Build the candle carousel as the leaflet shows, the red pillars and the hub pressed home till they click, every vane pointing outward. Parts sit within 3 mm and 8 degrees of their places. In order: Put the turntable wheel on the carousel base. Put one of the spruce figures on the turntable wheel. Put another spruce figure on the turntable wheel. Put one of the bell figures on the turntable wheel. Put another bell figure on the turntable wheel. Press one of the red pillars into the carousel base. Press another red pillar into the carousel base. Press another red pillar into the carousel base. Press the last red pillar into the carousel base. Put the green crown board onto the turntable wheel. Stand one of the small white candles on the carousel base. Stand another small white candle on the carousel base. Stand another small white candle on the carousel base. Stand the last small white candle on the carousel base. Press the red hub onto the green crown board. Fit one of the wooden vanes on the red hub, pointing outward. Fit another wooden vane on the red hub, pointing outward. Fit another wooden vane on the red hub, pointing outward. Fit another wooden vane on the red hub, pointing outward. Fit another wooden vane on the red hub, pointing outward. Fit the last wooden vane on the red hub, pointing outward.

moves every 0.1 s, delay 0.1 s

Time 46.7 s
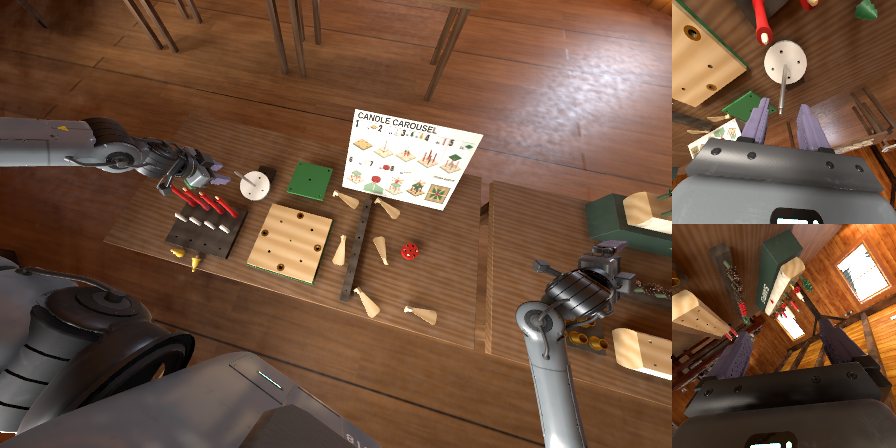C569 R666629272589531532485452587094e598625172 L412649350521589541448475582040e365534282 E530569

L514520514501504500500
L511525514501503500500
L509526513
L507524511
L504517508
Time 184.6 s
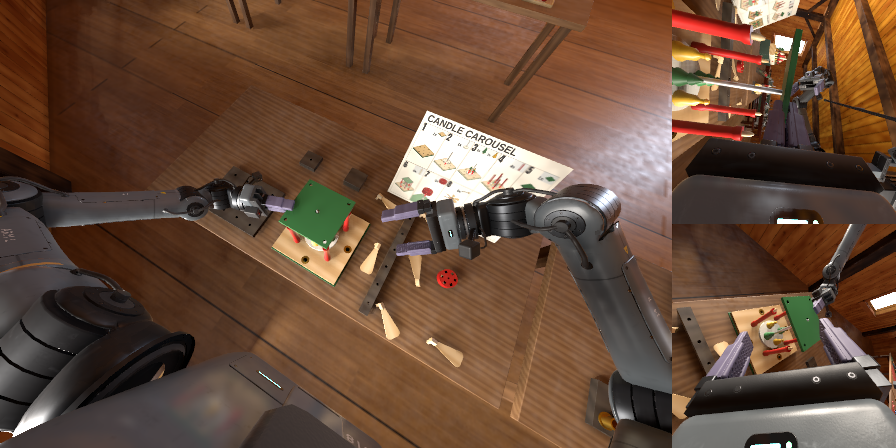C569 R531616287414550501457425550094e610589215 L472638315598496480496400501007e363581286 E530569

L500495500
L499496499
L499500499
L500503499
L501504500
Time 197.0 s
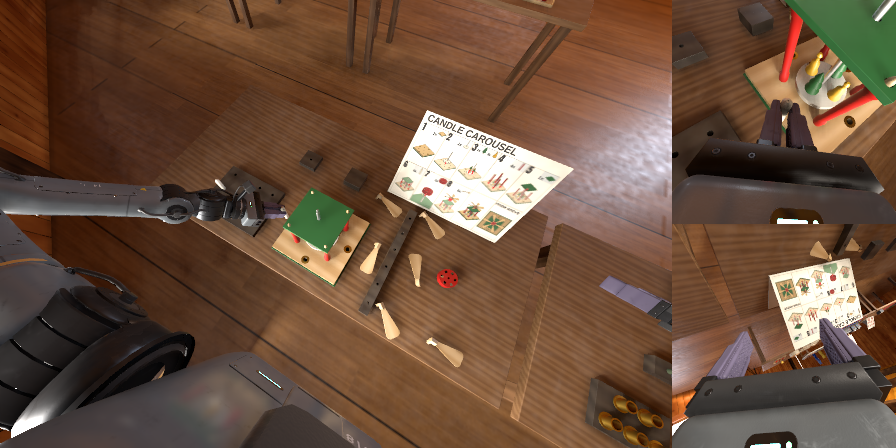C569 R648618258489571570409465521094e617566145 L463670325575564519524500403013e362570287 E530569

L514511502500502500500
L507506501
L503502500
hold
L500500501
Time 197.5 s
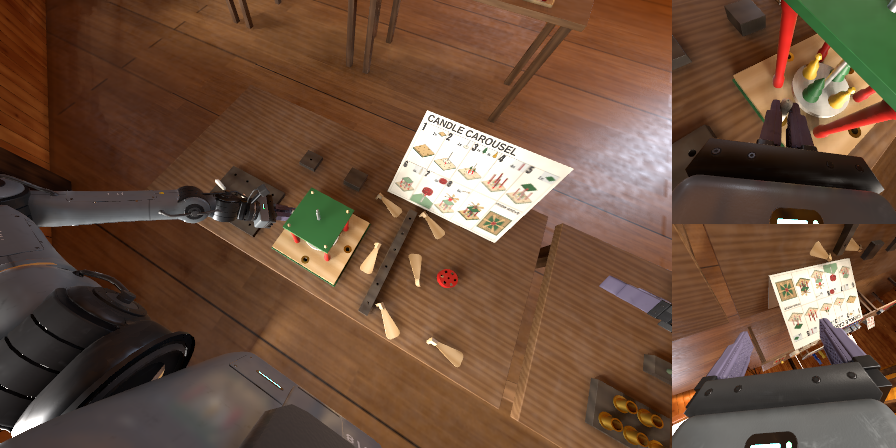C569 R648618258488571570409465521094e617566145 L466672325575564518523500403013e362579285 E530569

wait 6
L500503499
L500506499
L500506499
L500505500
L500504500
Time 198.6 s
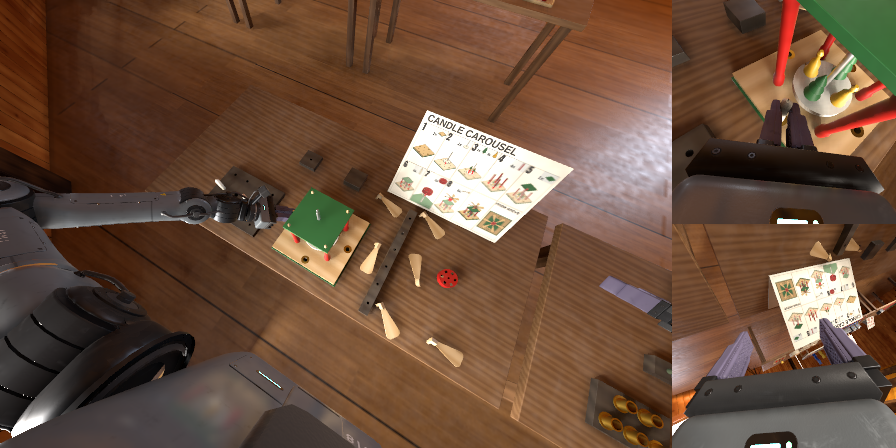C569 R648618258488571570409465521094e617566145 L466674325575564518523500403013e362581285 E530569

L501503500
L500502500
hold
hold
L500504500
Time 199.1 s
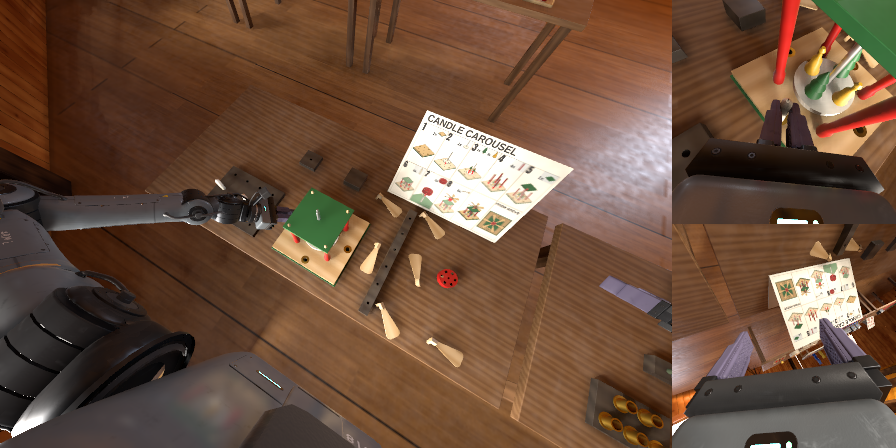C569 R648618258488571570409465521094e617566145 L466675325575564518523500403013e362582285 E530569

L500508500
L501508500
L500505500
L500502500
L500502500
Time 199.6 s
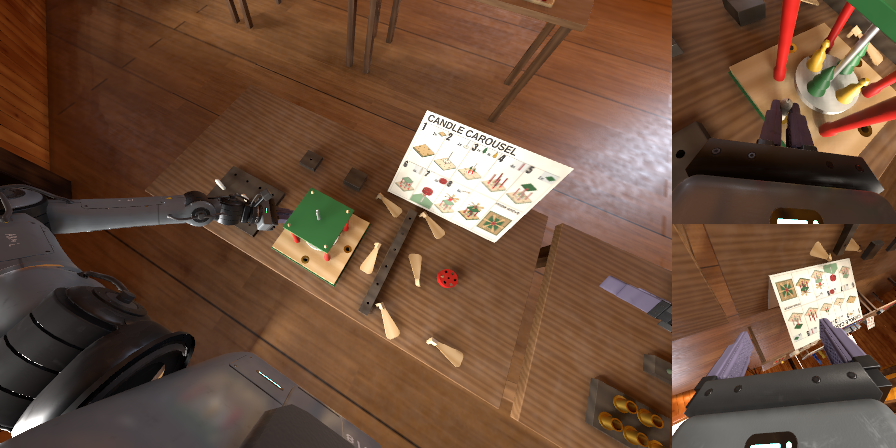C569 R648618258488571570409465521094e617566145 L466678325575564518523500403013e363585284 E530569

hold
hold
L500501500500500501517
hold
hold
hold
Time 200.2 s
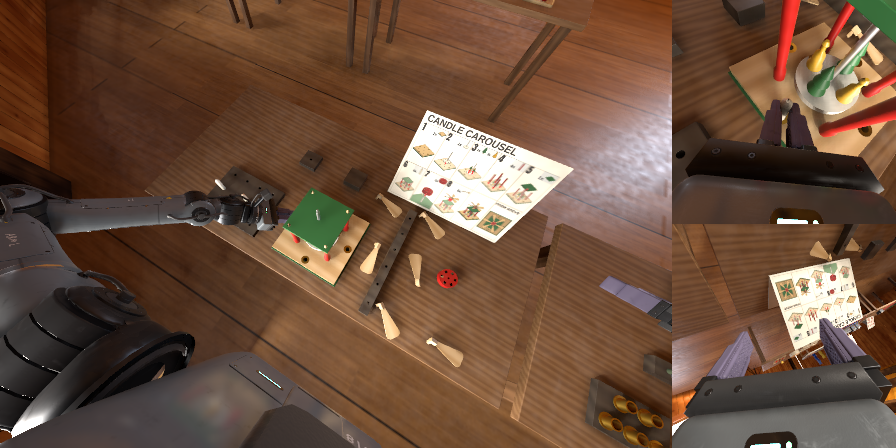C569 R648618258488571570409465521094e617566145 L466678325575564518523500403018e363585284 E530569

hold
hold
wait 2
L492493498
L483486496
L472478495500499500500
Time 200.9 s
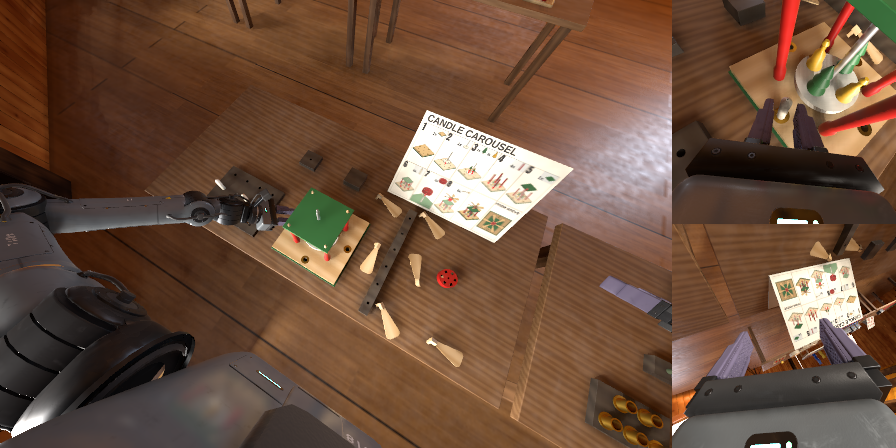C569 R648618258488571570409465521094e617566145 L464676324574564518523500403030e362578285 E530569

L463475495500497500500
L457477500500496500500
L453484507500496499500
L451493513500495499500
L450501518500495500500
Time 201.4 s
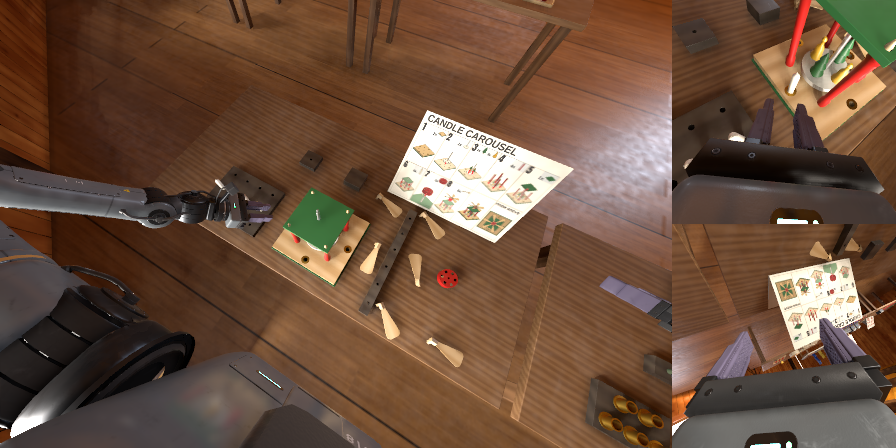C569 R648618258488571570409465521094e617566145 L441666325573564522529500404030e365551289 E530569

L450506521500495500500
L451507522500495500500
L452508522500495500500
L452508522500494500500
L453508522500494500500
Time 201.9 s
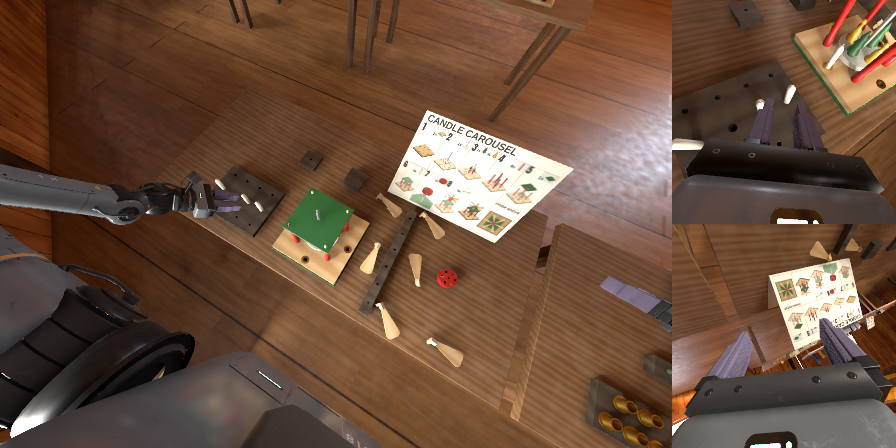C569 R648618258488571570409465521094e617566145 L414669337571565529538500408030e363552288 E530569

L453508522500495500500
L452508522500495500500
L454508521501495500500
L462506518501496500500
L471505513500496501500
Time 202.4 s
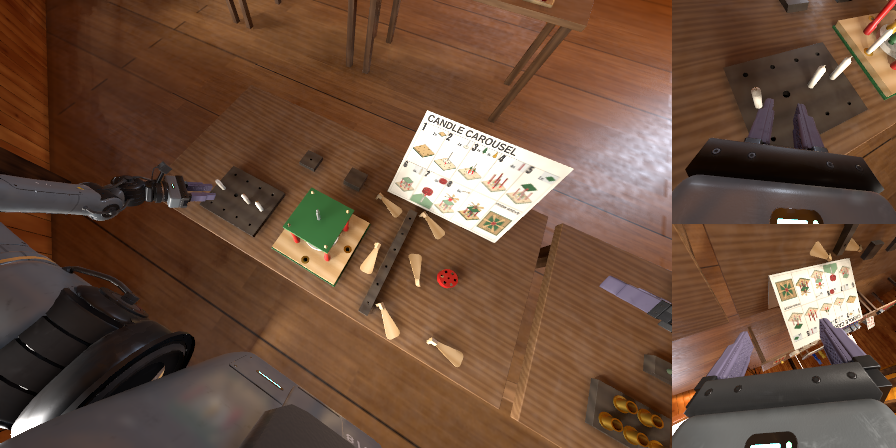C569 R648618258488571570409465521094e617566145 L388673349568564536547500412030e361563286 E530569

L481503509
L490502505
L496501502
hold
hold
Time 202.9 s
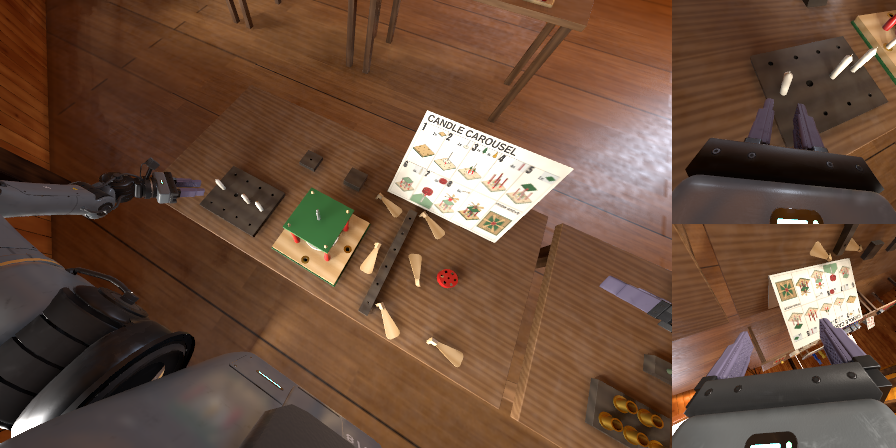C569 R648618258488571570409465521094e617566145 L381674352566565537549500413030e360566285 E530569

hold
hold
L507499504
L515499508
L519503511500500499500
L520508511
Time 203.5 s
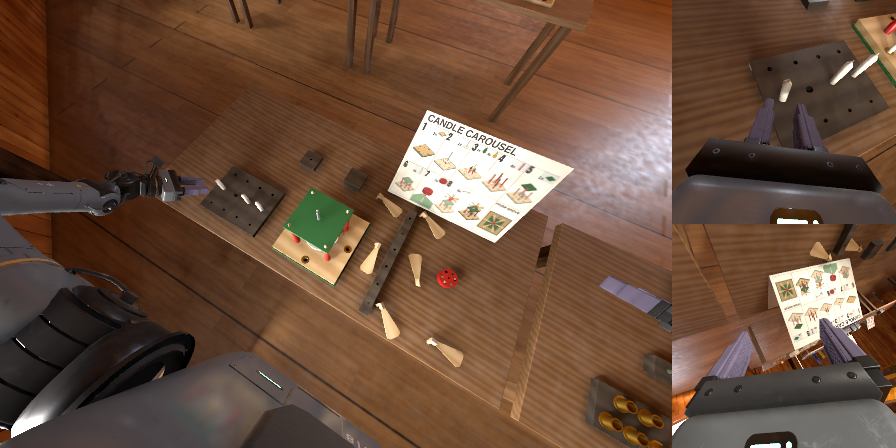C569 R648618258488571570409465521094e617566145 L386674355567564537549500413030e361567285 E530569

L518512510
L514512508
L509509505
L505504503
L502502502
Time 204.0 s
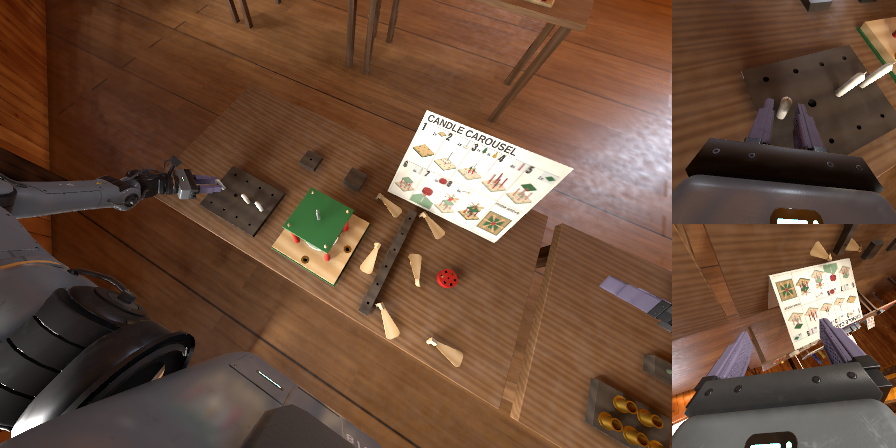C569 R648618258488571570409465521094e617566145 L393680359567564537549499413030e361572285 E530569

hold
L500500500
hold
hold
L500500500500500500479
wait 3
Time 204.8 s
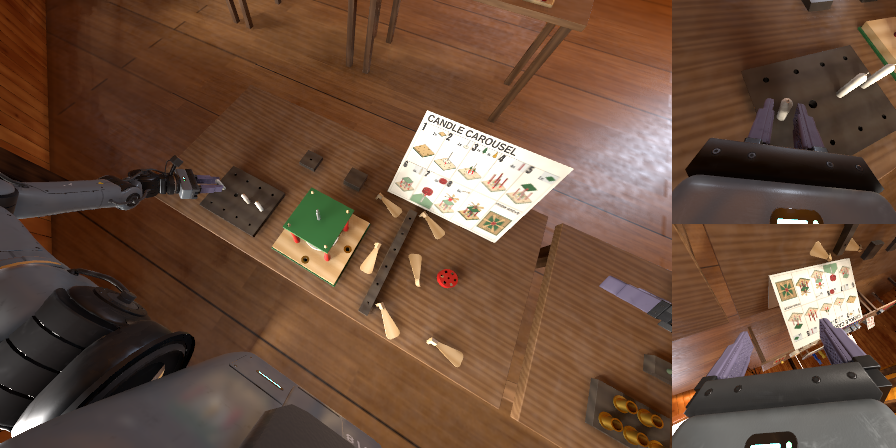C569 R648618258488571570409465521094e617566145 L393680359567564537549499413019e361573285 E530569

hold
hold
hold
L500500500500500500495
L500500500500500500504
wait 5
L500490500
L500478500
L499465500500502500500
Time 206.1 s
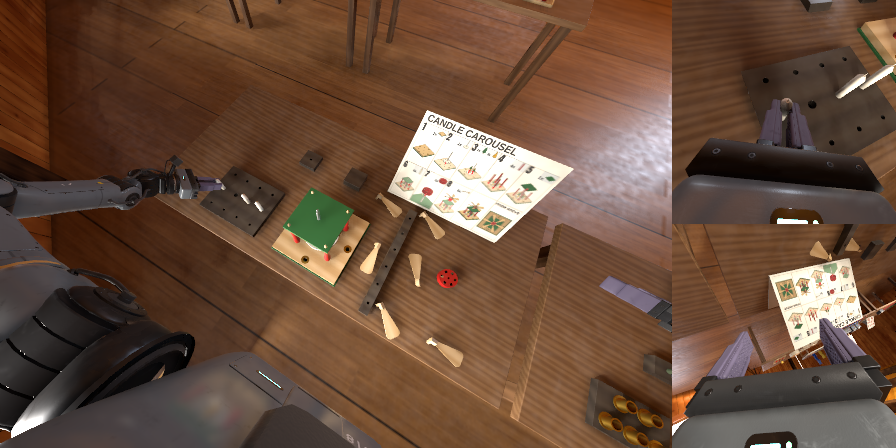C569 R648618258488571570409465521094e617566145 L393677359567564538549500413013e361568286 E530569

L500456499500504500500
L502450496500505500500
L504449492500506500500
L507453483500506499500
L511459474500506499500
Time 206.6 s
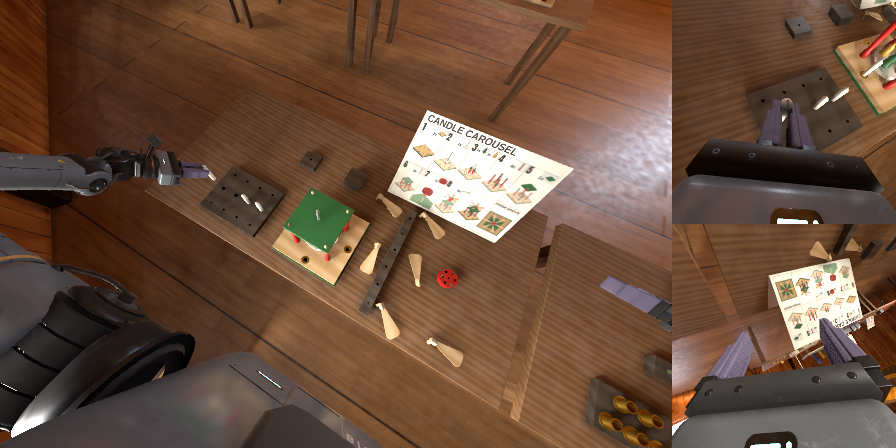C569 R648618258488571570409465521094e617566145 L394651356569565533542500409013e365542286 E530569

L516471464500506499500
L519485456500507499500
L521498452500507499500
L521508452500506499500
L522514453499506500500
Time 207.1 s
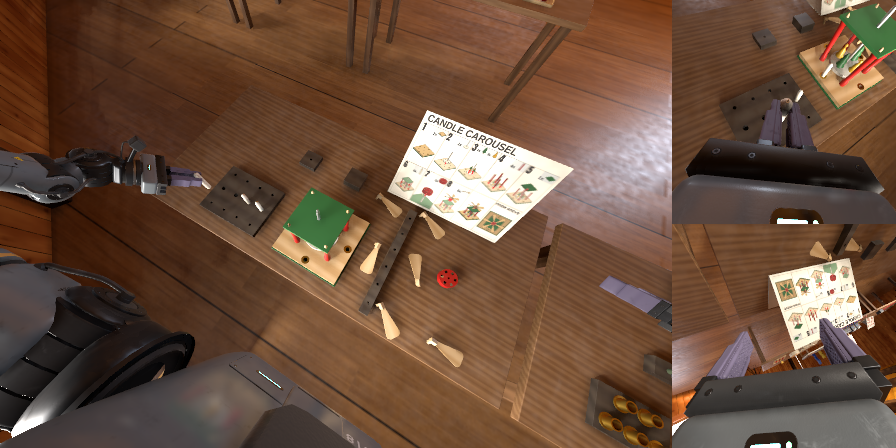C569 R648618258488571570409465521094e617566145 L404641334573564525532500405013e370528285 E530569

L523516454499506500500
L526518457500506500500
L530519460500506500500
L534518464500506500500
L537518468500506500500
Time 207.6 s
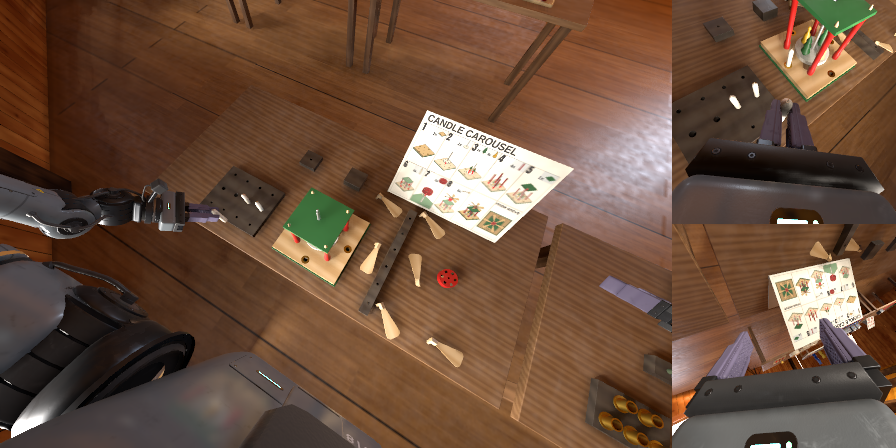C569 R648618258488571570409465521094e617566145 L418651310575564517522500402013e371531288 E530569

L540518473500506500500
L543518477499506500500
L545517481499506500500
L547517485500506500500
L547517487500506500500
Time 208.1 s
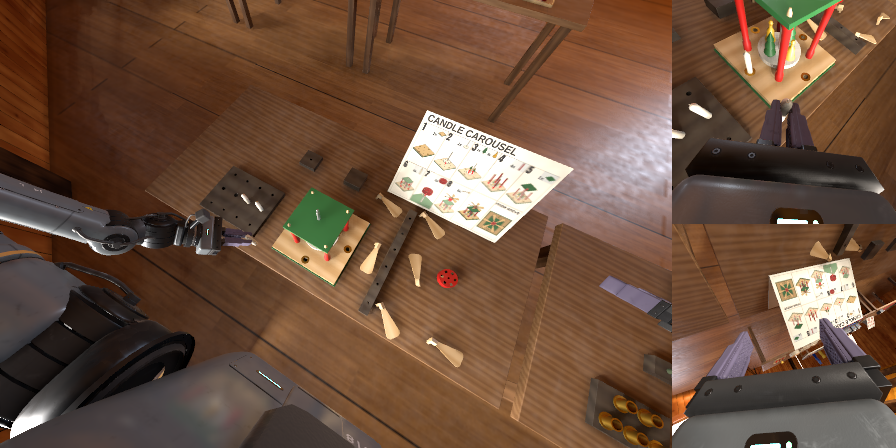C569 R648618258488571570409465521094e617566145 L442661297577564508510500401013e366545290 E530569

L547516488500506500500
L547516489500505501500
L545515490500505501500
L538512491500505500500
L529509494500503500500
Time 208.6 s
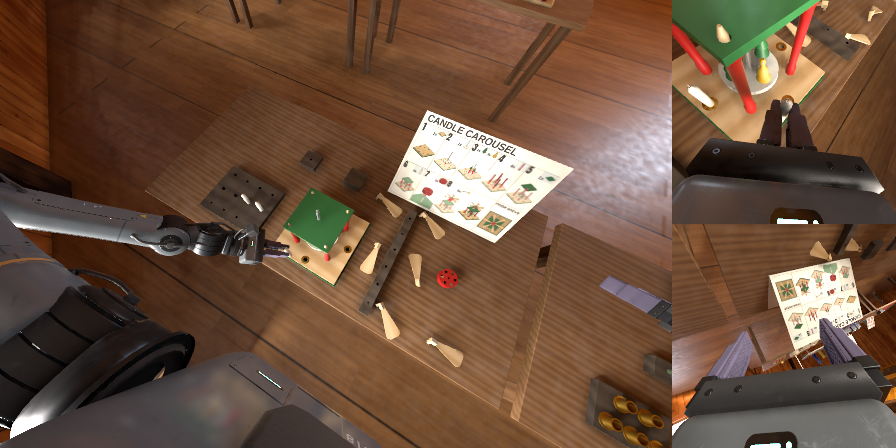C569 R648618258489571570409465521094e617566145 L469670290577564499499500400013e361573285 E530569

L518506497500502500500
L509503498
L503501499
hold
L500500500
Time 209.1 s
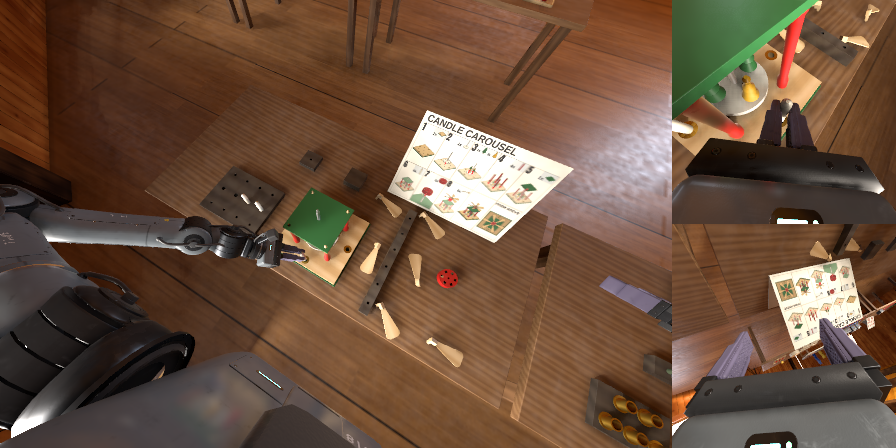C569 R648618258488571570409465521094e617566145 L475672289577564498497500400013e361581283 E530569

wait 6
L501503500
L501505499
L501505499
L500505500
L500504500
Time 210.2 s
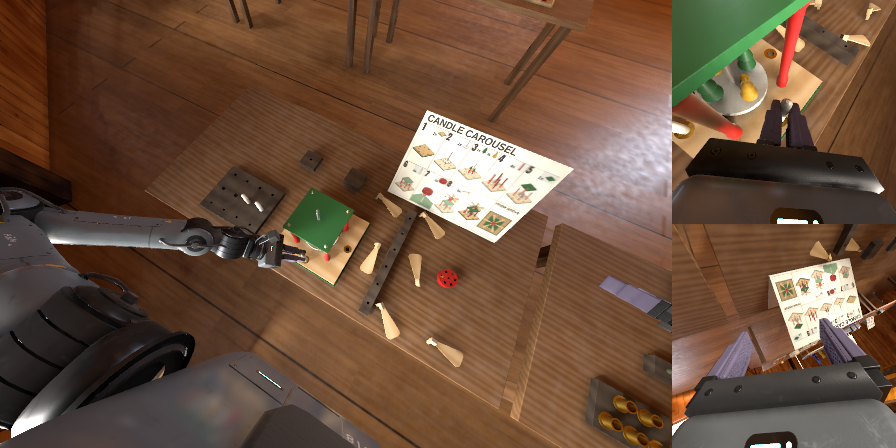C569 R648618258488571570409465521094e617566145 L475674289577564498497500400013e361584283 E530569

L500503500499500500500
hold
L500501500
hold
hold
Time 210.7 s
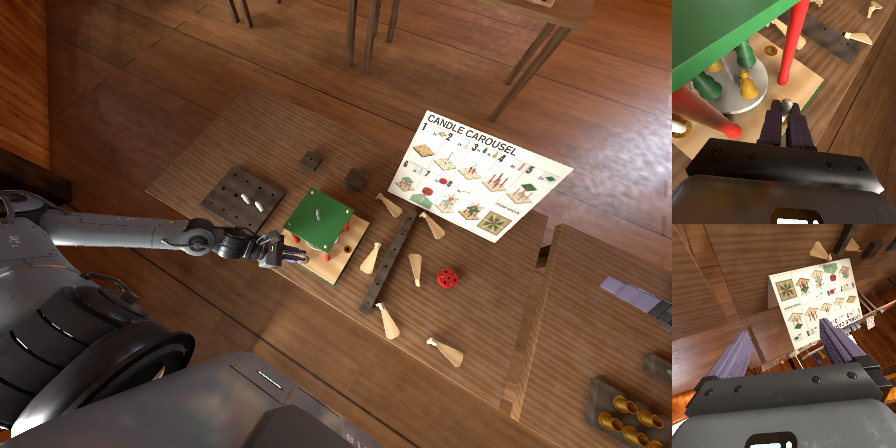C569 R648618258488571570409465521094e617566145 L475675289577564497497499400013e362585282 E530569

L500504500
L500508500
L501507500
L501505499
L500503500
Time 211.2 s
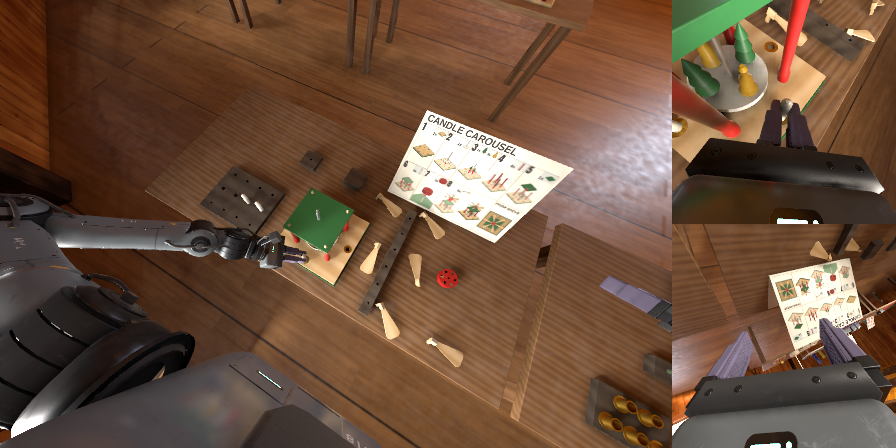C569 R648618258488571570409465521094e617566145 L475678289577564498497499400013e362587281 E530569

hold
hold
L500501500500500501511
hold
hold
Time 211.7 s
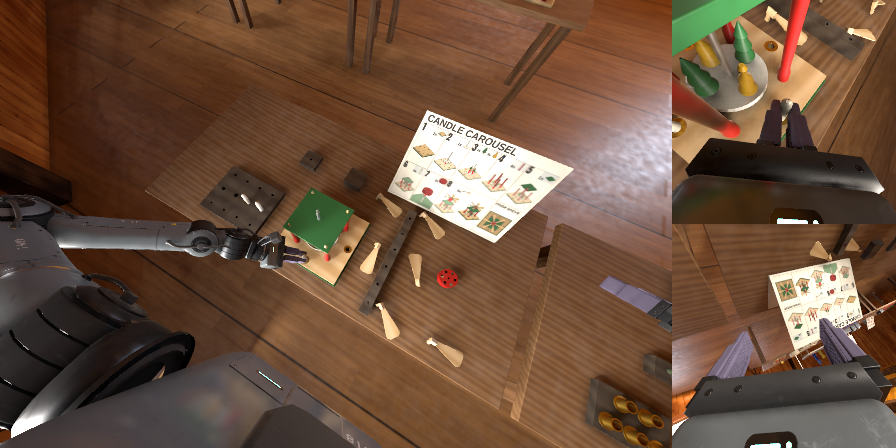C569 R648618258488571570409465521094e617566145 L475678289577564497497499400013e362587282 E530569

hold
hold
hold
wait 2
L493493500
L485486500
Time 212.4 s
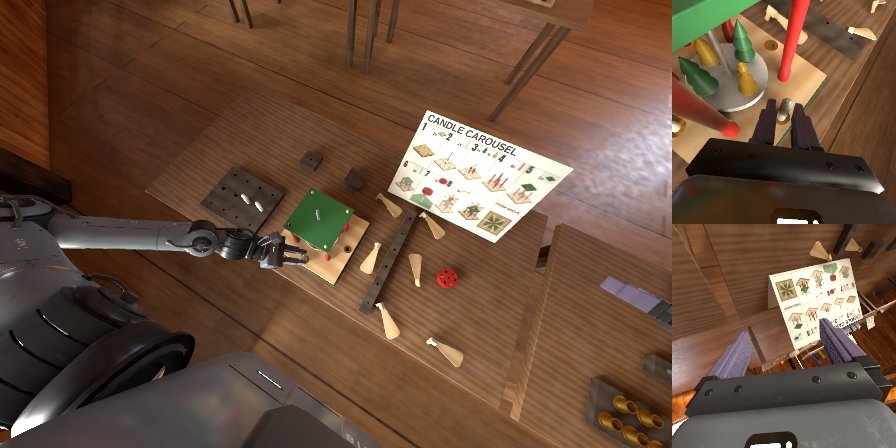C569 R648618258488571570409465521094e617566145 L473676289577564497497499400024e361585282 E530569

L478479501
L477474501
L486473500
L497475499
L503483499
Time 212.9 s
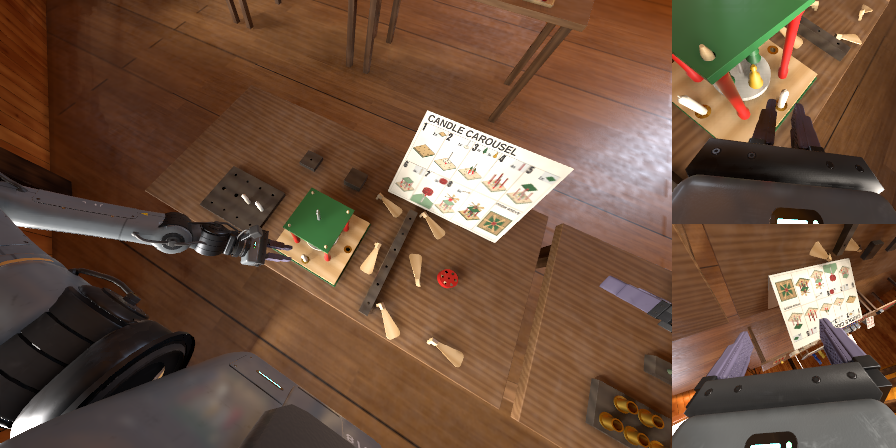C569 R648618258488571570409465521094e617566145 L466663289577564497497499400024e362562288 E530569

L503490500
hold
hold
hold
L500500500
R500496500e500495500 L500496500e501495502
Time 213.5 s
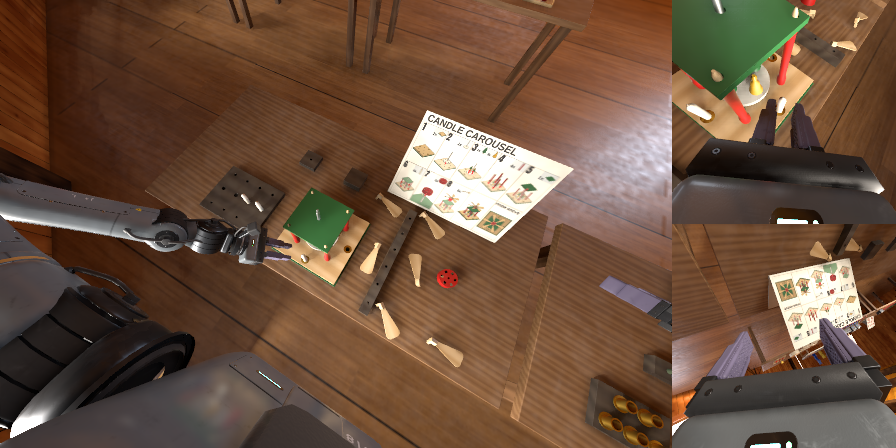C569 R648618258488571570409465521094e617566145 L466661289577564497497499400024e363559288 E530569

R500489500e500488500 L500489500e501488502
R500481500e500481500 L500482500e500482500
R500476500e500477501 L501476501e500476500
R500473500e500476501 L501472500e501471501
R501473500e500477501 L500473500e501472501
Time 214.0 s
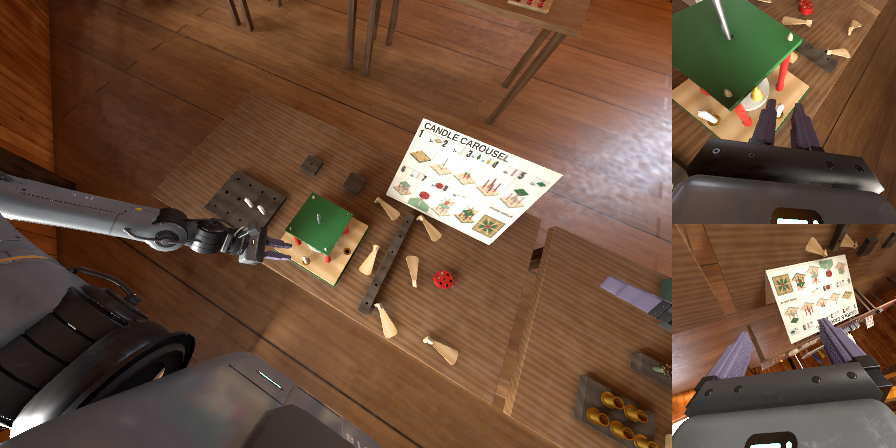C569 R648617258488571570409465521094e617566145 L466660289577564497497499400024e364558289 E530569

R500477500e500478501 L500477500e500476500
R500478500e500478500 L500479500e500479500
R500478500e500478500 L500478500e500478500
R500480500e500478500 L500480501e499480499
R500486500e500480500 L500486500e498488498
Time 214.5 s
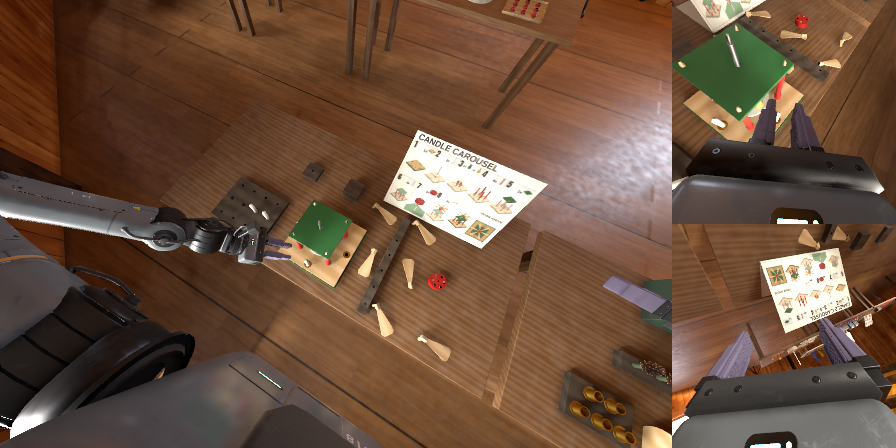C569 R648617258488571570409465521094e617566145 L466660289577564497497499400024e364558289 E530569

R500494500e500489500 L500494500
hold
hold
hold
hold
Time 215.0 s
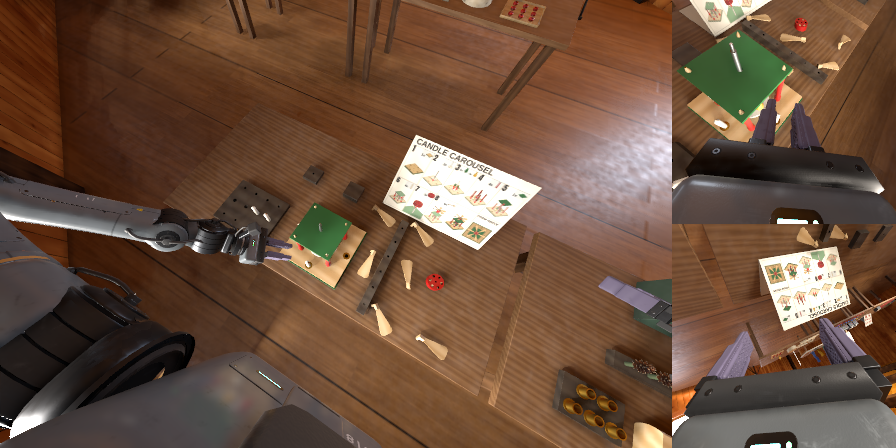C569 R648618258488571570409465521094e617566145 L466662289577564497497499400024e363560289 E530569

hold
B500500504
B500500511
B500500519
B500500526
B500500534
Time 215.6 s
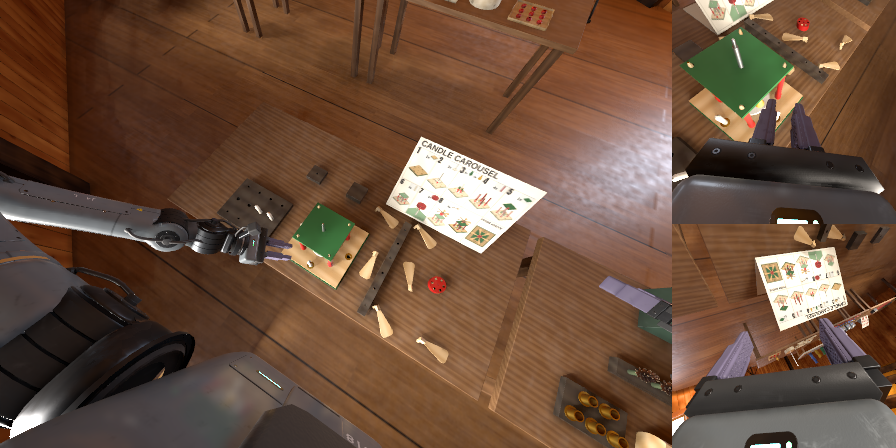C569 R648618258488571570409465521094e617566146 L466662289577564497497499400024e362560287 E530569

B500500541
B500500548
B500500554
B500499560
B500499565
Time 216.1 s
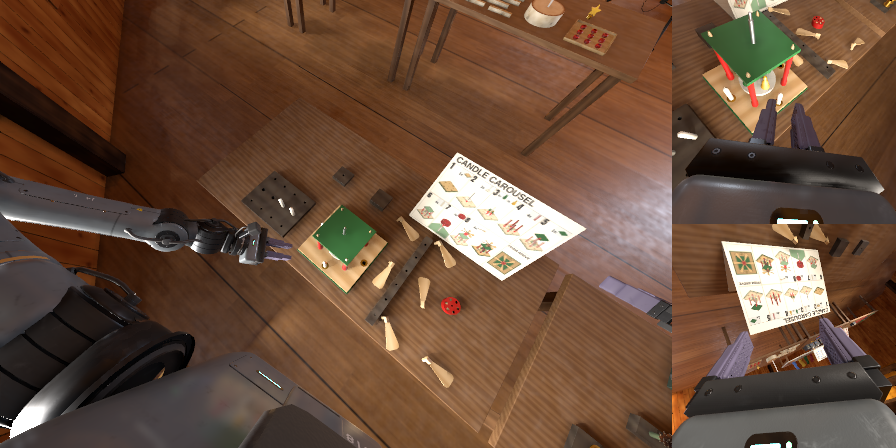C569 R648618258488571570409465521094e617566145 L466662289577564497497499400024e363560289 E530569

B500500570
B500500573
B500500576
B500500579
B500500580
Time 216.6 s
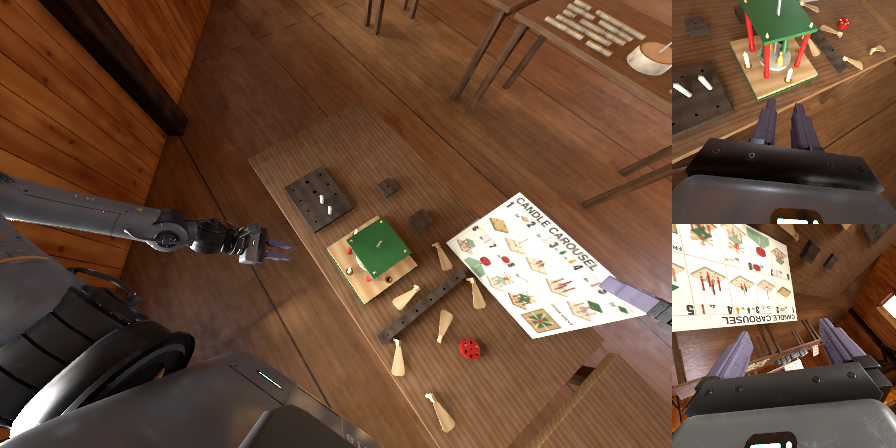C569 R648618258488571570409465521094e617566145 L466662289577564497497499400024e363560289 E530569

B499500581
B499500581
B500500580
B500500579
B500500576
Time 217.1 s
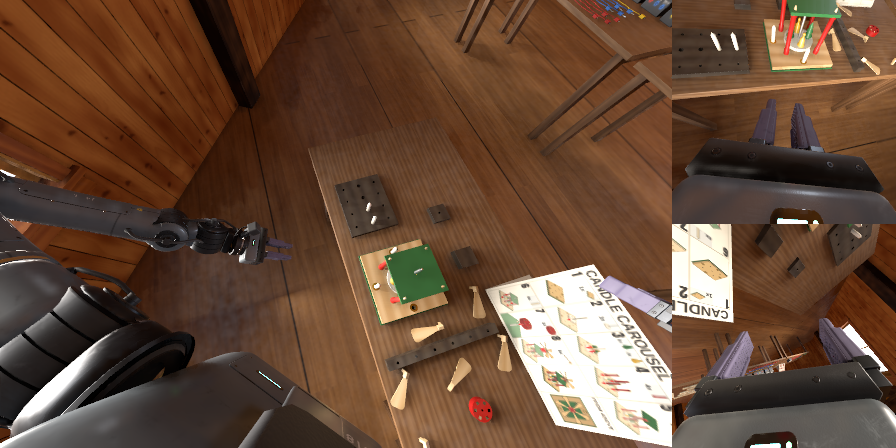C569 R648618258488571570409465521094e617566145 L466662289577564497497499400024e363560289 E530569

B500499573
B500499569
B500500564
B500500559
B500500553
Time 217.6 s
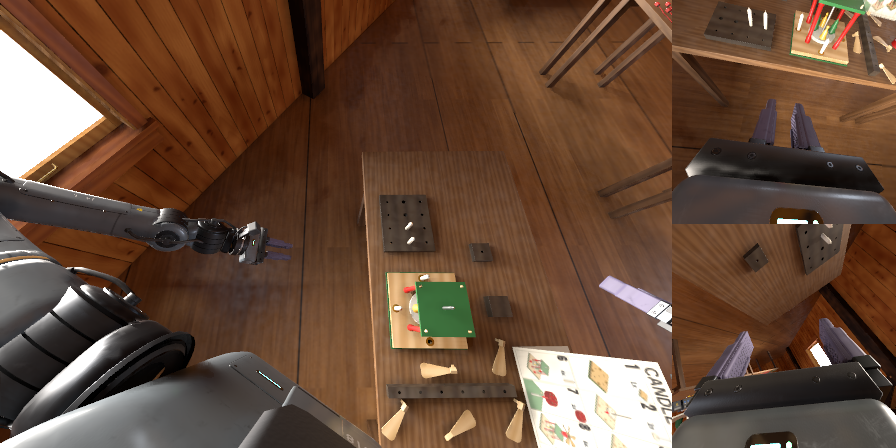C569 R648618258488571570409465521094e618566148 L466662289577564497497499400024e361560286 E530569

B500500547
B500500540
B500500533
B500500525
B500500517
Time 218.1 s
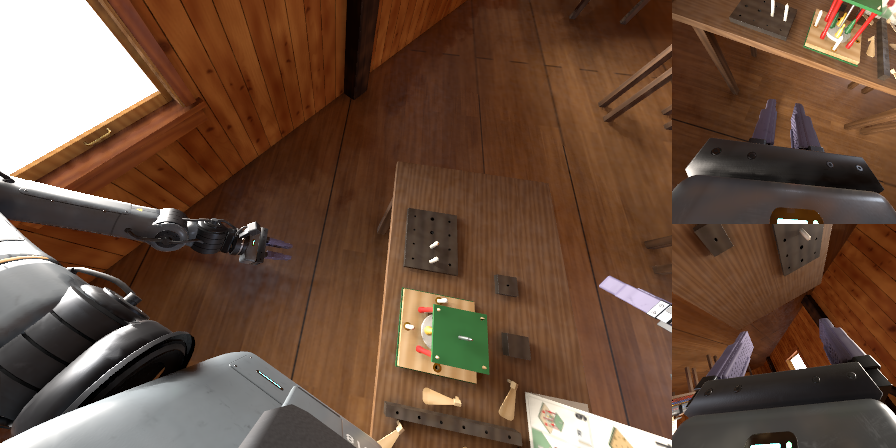C569 R648618258488571570409465521094e617566145 L466662289577564497497499400024e363560289 E530569

B500500510
hold
hold
hold
hold
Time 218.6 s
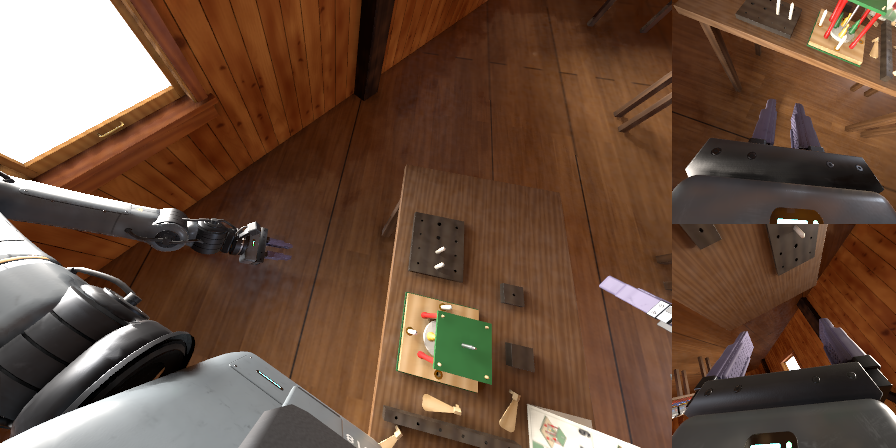C569 R648618258488571570409465521094e617566145 L466662289577564497497499400024e363560289 E530569

hold
E494500
E475500
E445500
E412500
E384500
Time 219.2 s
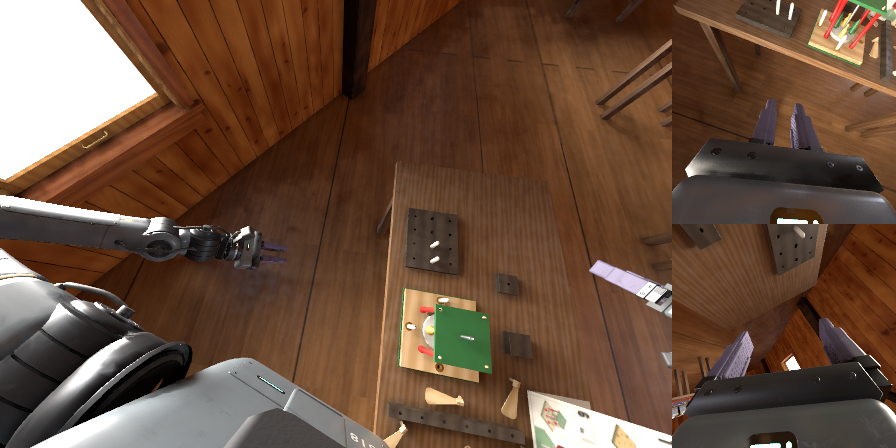C569 R640618286475571566407465502094e632566169 L456662281576564512517499401024e355560261 E519569

E365500
E358500
E362500
E379500
E407500
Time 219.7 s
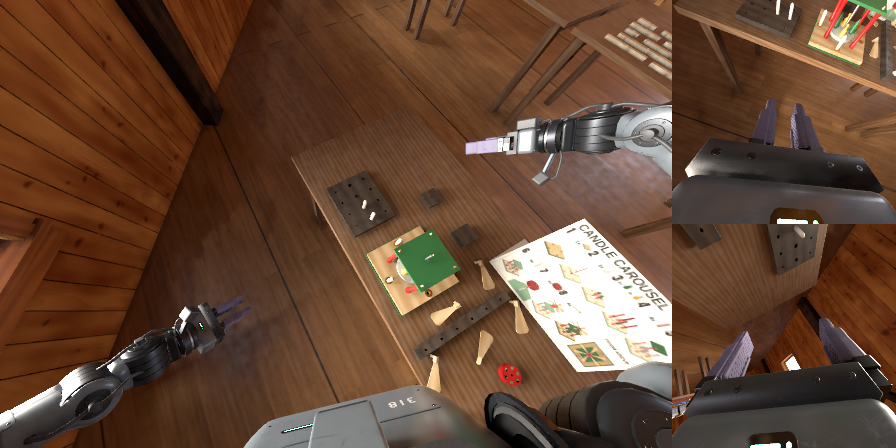C569 R569618367437571532429465439094e641566274 L436662239548564560579499438024e374560156 E477569

E442500
hold
hold
hold
hold
